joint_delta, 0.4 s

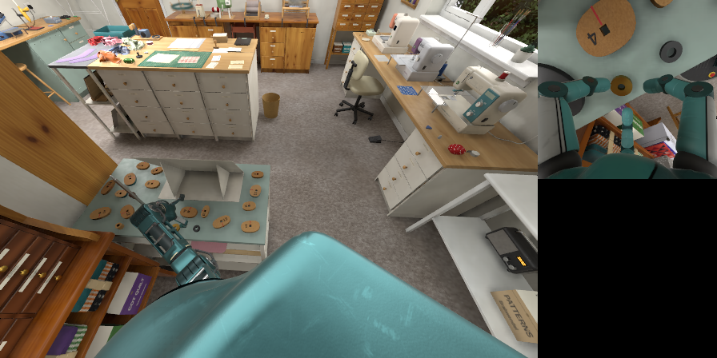R joints 4 27 73 -20 -65 -148, 591 -71 823, 1 0 -100, -83 55 0, 52, tips 0 -36 143, 29 17 141, -29 17 140. Torso joints 694. Base. Head -54 53. Camera 73 -60 1581, 35 -49 -80, -81 -58 0

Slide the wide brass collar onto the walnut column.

R498496441487558528503t500500498i502501500m498502500 B500500500
